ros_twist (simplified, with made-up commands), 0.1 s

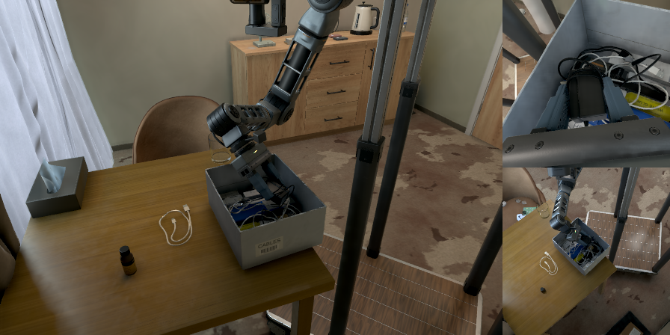R 279 385 100, -70 5 -72, 7 100 0, 47. Camera -67 1030 621, 46 -72 -53, -85 -53 -3

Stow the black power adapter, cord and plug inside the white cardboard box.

twist: {linear: {x: 0.003, y: -0.013, z: -0.036}, angular: {x: -0.02, y: -0.04, z: -0.02}}
gripper: {position: 0.038}
